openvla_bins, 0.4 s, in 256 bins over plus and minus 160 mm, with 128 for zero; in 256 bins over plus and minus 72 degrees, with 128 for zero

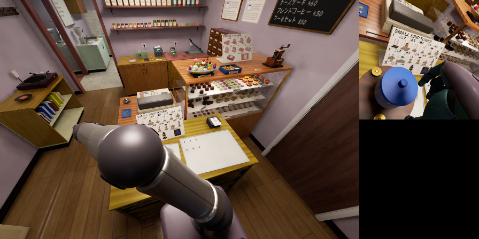R -319 110 660, 0 70 71, 27 -69 67, 38, tips 15 11 124, 15 84 125, 6 43 74, -10 40 66, -22 39 60. Base. Camera 979, 0 -72 -70

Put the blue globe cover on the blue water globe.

139 140 90 128 128 127 102 128 128 128 128 128 128 128 128 128 128 128 128 128 128 128 128 128 128
